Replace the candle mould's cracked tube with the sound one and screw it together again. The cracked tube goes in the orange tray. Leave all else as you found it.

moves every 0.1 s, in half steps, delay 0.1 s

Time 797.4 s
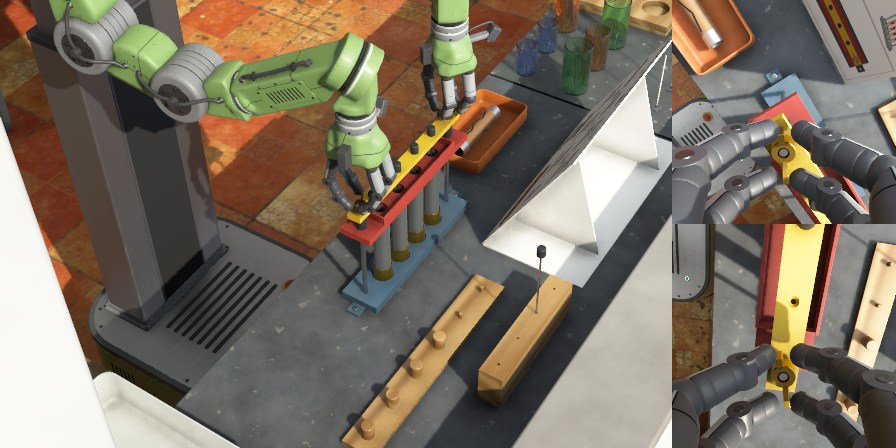C546 R495802559500600500590500456008t518488647i518512647m482511646r482488647e431768592 L533802612500600500537500407007t518512646i518489647m482488646r482512646e477751665

R497464501502494501500 L497462501502492501500e507494492
R497470501502454501500e504472498 L497468501502454501500i500502499e508504491
R497488501500412500500t500499500m500501500e504490498 L497488501500412500500i500499500e507510492
R497500501500390500500t500498501 L497500501500390500500i500497501e505514496
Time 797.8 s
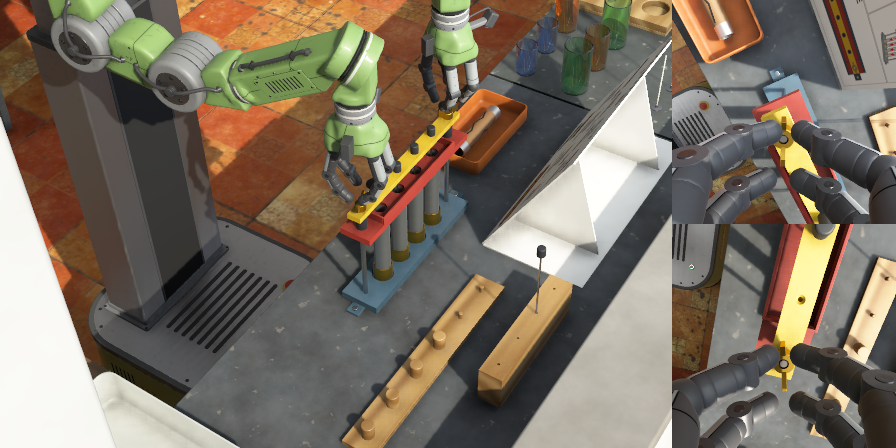C546 R495797559500600501597500476006t518490646i518512647m482511646r482488647e431762592 L533797612500600500556500417005t518512646i518491646m482488646r482512646e478751664

R499498502500384500500 L499500502500384500500
R497498501500384500500 L499498502501384498500
R497498501500384500500 L497500501500384500500
R497498501500384500500e500490500 L497498501500384500500e506514494
